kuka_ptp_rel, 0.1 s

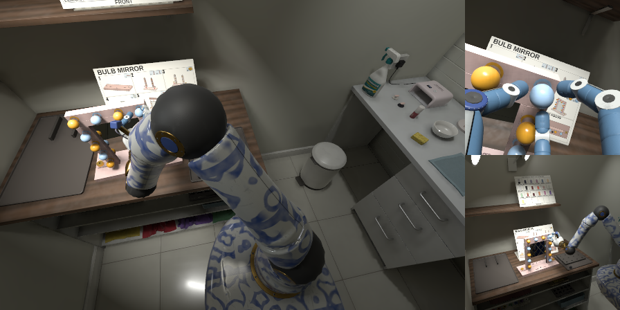R joints -47 34 11 120 -129 78 -105, 530 353 295, 100 10 1, 10 -98 -18, 38, tips 0 -27 147, 23 14 146, -24 14 147. Torso joints 582. Base. Head -10 55. Camera 11 139 755, 56 -10 -82, -17 -99 0

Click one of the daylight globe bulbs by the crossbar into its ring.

PTP_REL {A1 0.32, A2 -0.48, A3 1.99, A4 0.66, A5 2.88, A6 2.08, A7 1.20}
GRIP(39.3)
SET_thumb({thumb_x 0.0, thumb_y -3.0, thumb_z 0.0})
SET_index({index_x 2.6, index_y 1.2, index_z 0.0})
SET_middle({middle_x -2.1, middle_y 1.6, middle_z -0.1})
